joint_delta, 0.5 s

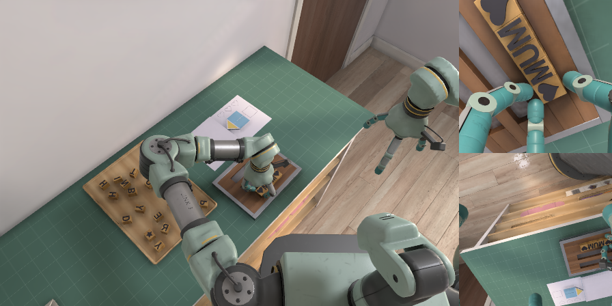R joints 111 40 -82 110 -115 131 116, 423 -181 307, 0 0 -100, 0 100 0, 142, tips 0 -82 147, 71 41 147, -71 41 147. L joints 88 36 -104 114 -126 91 -79, 440 143 31, 2 -1 -100, -67 -74 -1, 26, tips 0 40 146, 10 -6 147, -10 -6 146. Torso joints 380. Base. Camera -81 235 1046, 54 0 -84, 1 -100 1

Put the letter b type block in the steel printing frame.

L528504511511523521495499t500500500i500500500m500500500 B500500500
